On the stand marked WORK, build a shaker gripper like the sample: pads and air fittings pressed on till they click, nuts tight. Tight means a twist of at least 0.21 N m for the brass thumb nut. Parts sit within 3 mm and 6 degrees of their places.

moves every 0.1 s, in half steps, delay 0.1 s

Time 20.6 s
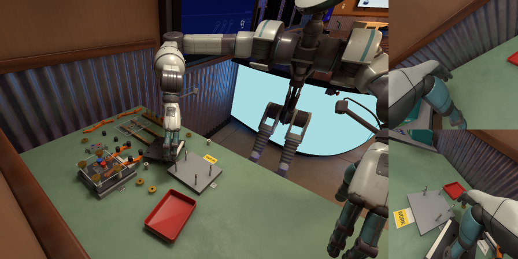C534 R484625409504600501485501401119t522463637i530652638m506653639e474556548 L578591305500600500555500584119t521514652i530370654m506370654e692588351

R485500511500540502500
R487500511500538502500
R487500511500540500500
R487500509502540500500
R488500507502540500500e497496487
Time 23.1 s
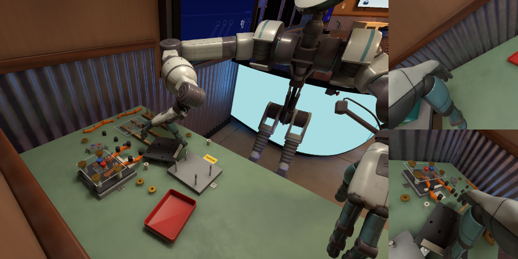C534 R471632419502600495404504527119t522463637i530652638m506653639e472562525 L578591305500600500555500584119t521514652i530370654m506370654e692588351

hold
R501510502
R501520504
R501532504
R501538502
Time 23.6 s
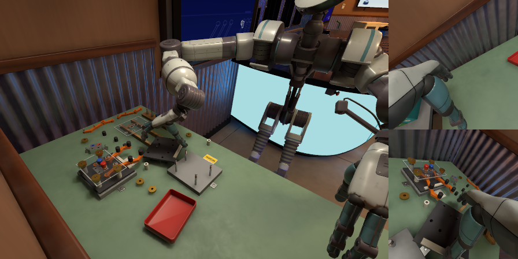C534 R471636420502600496404504527119t522463637i530652638m506653639e472564525 L578591305500600500555500584119t521514652i530370654m506370654e692588351

R502534500
R500520500
R500510500
hold
hold
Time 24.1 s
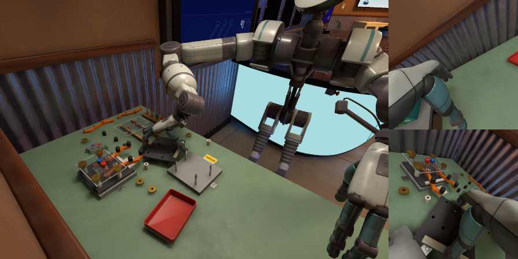C534 R471641420503600496404504527119t522463637i530652638m506653639e472566525 L578591305500600500555500584119t521514652i530370654m506370654e692588351

hold
Rt500503503i500496503m500496503
Rt500505504i500494505m500495505
Rm500495504
Ri500495504m500495504
Ri500494504m500494504
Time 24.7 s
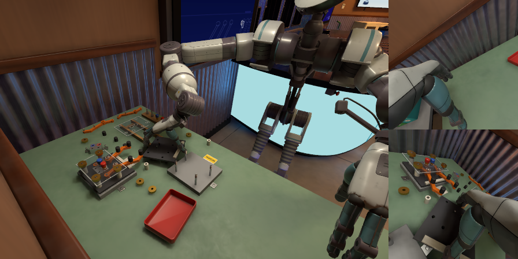C534 R471641420503600495404504527119t522468641i530647643m506648643e472566525 L578591305500600500555500584119t521514652i530370654m506370654e692588351

Rt500501500i500494504m500494504
Rt500501501i500495504m500493504
Rt500503502i500495503m500493504
Rt500504503i500494504m500492504
Rt500505502i500494503m500491504
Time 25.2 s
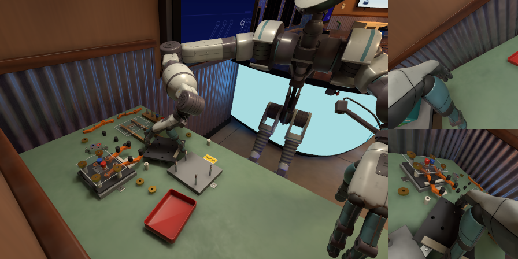C534 R471640420501600496404503527119t522471643i530638649m506646647e472566525 L578591305500600500555500584119t521514652i530370654m506370654e692588351

Rt500505503i501500500m500491504
Rt500500499i500501499m500490504
Rm500490504
Rm500489504
Rm500489504
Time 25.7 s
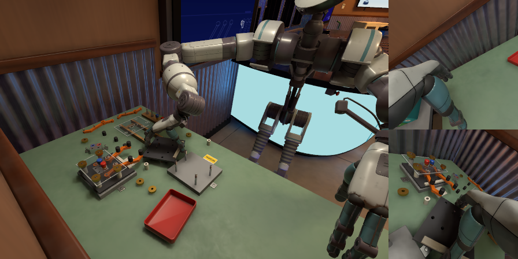C534 R471640420501600496404502527119t522472643i530638649m506644649e472566525 L578591305500600500555500584119t521514652i530370654m506370654e692588351

Rm500489504
Rm500488504
hold
Rm500488504
hold
Rm500487504
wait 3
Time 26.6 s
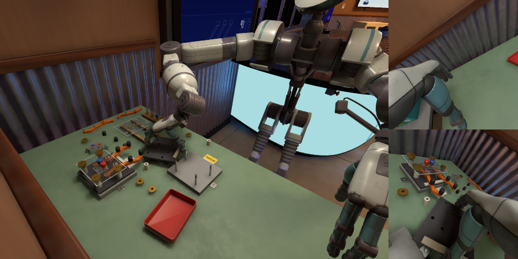C534 R471640420500600496404501527119t522472643i530638649m506643651e472566525 L578591305500600500555500584119t521514652i530370654m506370654e692588351

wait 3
Rt500504502i500496502m500490502
Rt500516506i500488504m500486502
Rt501527509i500480506m500481503
Rt501529508i500478505m500480503
Rt501528507i499476506
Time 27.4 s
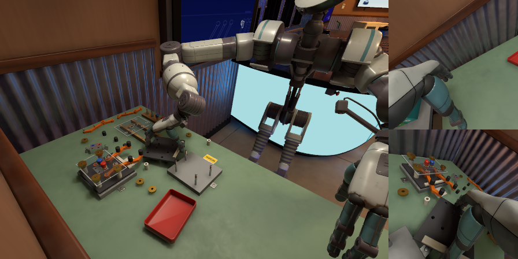C534 R471640420500600496404501527119t521477646i530636650m506638651e472566525 L578591305500600500555500584119t521514652i530370654m506370654e692588351

Rt501529507m500482503
Rt499522506i500482505m500487503
R502510499t500507502i500494502m500495501
R502508499t500499499i501500500m501500500
R500506500t499498499
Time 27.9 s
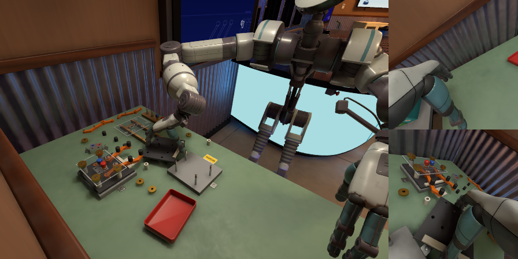C534 R471639420501600496404502527119t522478647i530638649m506640651e472566525 L578591305500600500555500584119t521514652i530370654m506370654e692588351

Rt496498499i500499500m500499500
R499504496t500498499i500500499m500500499
R498504491t501497498i500502498m500503498
R496504489t502493495i500508494m500508493
R496504489t501489493i500511492m500512490
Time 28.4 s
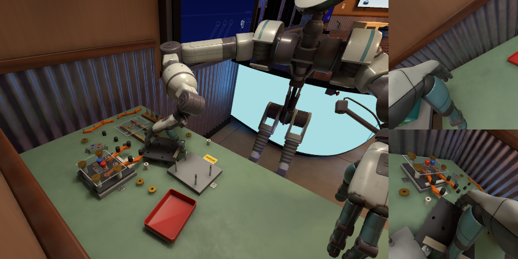C534 R471640419502600496404503527119t521473645i530640647m506641649e472566524 L578591305500600500555500584119t521514652i530370654m506370654e692588351

R496504489t499493495i500508494m500508492e500494492
R498504491t499498499i500503498m500503498
Rm500499501
R500502500
hold
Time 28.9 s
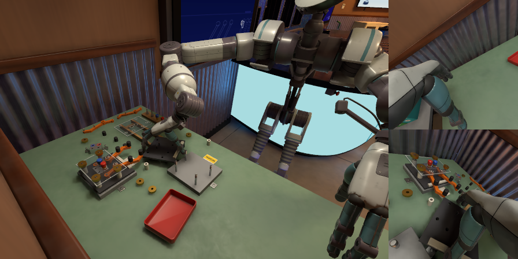C534 R471641417503600496404504527119t521467641i530649641m506650642e472565522 L578591305500600500555500584119t521514652i530370654m506370654e692588351

hold
hold
R499502498i500498502m500498502
R497504497t500504501i500495504m500495504
Rt500504502i500494504m500494504
Rt500505502i500494504m500494504
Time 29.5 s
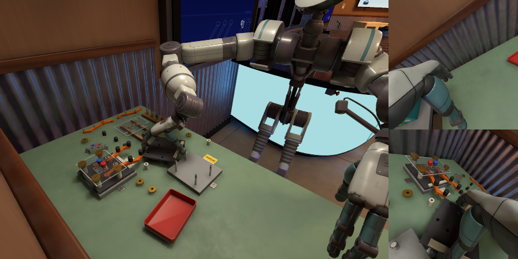C534 R470641416503600495404504527119t521470642i530644644m506645645e472565522 L578591305500600500555500584119t521514652i530370654m506370654e692588351

Rt500504503i500495504m500495504
Ri500496503m500495503
Ri500494503m500495503
Rt500497498i500498501m500495503
Rt501505501i500495502m500498500
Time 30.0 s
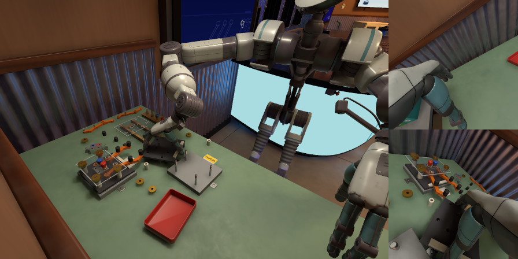C534 R470641416502600495404504527119t521472644i530639648m506639650e472565522 L578591305500600500555500584119t521514652i530370654m506370654e692588351

Rt501518506i500488504m500495500
R502500499t501530509i499481506m500491501
Rt500531508i499478506m500489502
Rt500530507i499476506m500487502
Rt500531507
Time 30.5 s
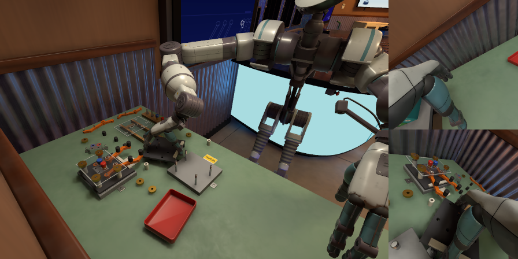C534 R470641416502600495404503526119t521477646i530638649m506638650e472565522 L578591305500600500555500584119t521514652i530370654m506370654e692588351

hold
Rm500487503
hold
R500502500500500500500
R500500502
R499496504
R498488508
R499480512
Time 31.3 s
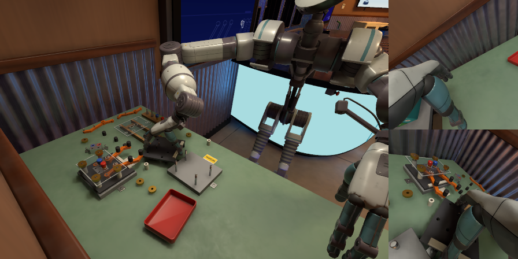C534 R470640417502600495404503526119t522478647i530638649m505638650e472565523 L578591305500600500555500584119t521514652i530370654m506370654e692588351

R501470513
R504462509
R505452505t499529506i500475507m501486502
R505448505
R503456505
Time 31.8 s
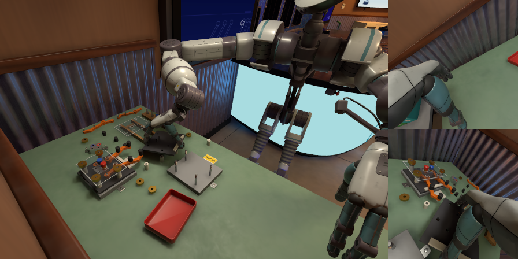C534 R471631419502600495404503526119t522478647i530638649m506638650e472562526 L578591305500600500555500584119t521514652i530370654m506370654e692588351

R501470504e497482503
R501484502
hold
hold
hold
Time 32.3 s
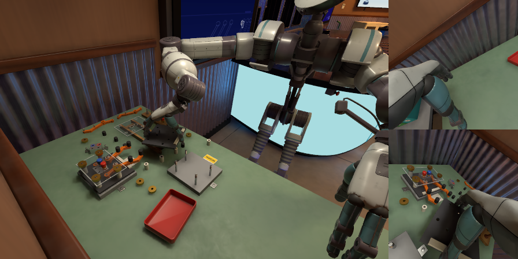C534 R471625420502600495404503527119t521478647i531638649m506638650e472560527 L578591305500600500555500584119t521514652i530370654m506370654e692588351

R500484500
R500466500500498500500
R503446497500488500500
R513440491500476500500
R533456473501462502500
